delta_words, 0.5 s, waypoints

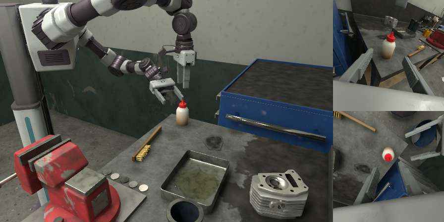R 63 326 914, 0 100 0, -30 0 95, 50. L 26 423 994, 42 24 -88, -90 0 -43, 78. Camera 1358, 0 43 90, 100 0 0

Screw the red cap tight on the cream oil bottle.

done
